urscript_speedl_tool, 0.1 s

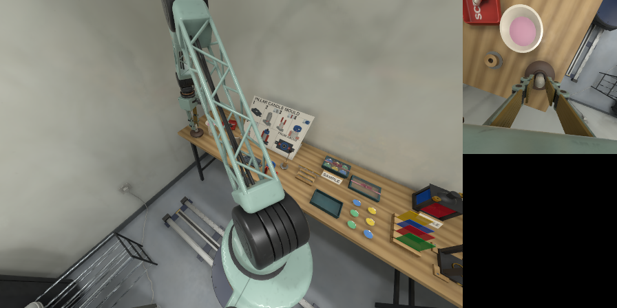R -273 722 923, 0 100 0, -39 0 -92, 35. Camera 1586, 0 75 66, 100 0 0

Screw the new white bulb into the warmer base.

speedl(in_tool([0.000, 0.000, 0.000, -0.01, 0.00, -1.55]), a=5)
rq_move(205)
